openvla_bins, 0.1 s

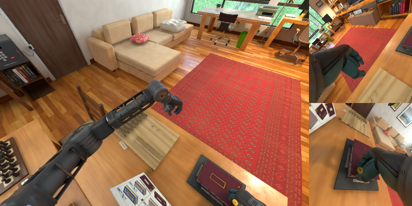R 393 485 567, 1 66 75, -51 -64 57, 22, tips 15 28 124, 24 65 125, 6 65 125, -10 43 56. L 108 57 669, -3 67 74, -90 30 -31, 20, tips 15 -29 125, 24 -64 126, 6 -65 125, -10 -41 66. Base. Camera 819, 0 -66 -75

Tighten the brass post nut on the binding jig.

128 129 128 128 116 115 88 128 129 128 128 128 128 128 129 128 128 127 130 128 128 128 128 128 128 54 128 128 128 128 128 128 128 128 128 128 128 128 128 128 128
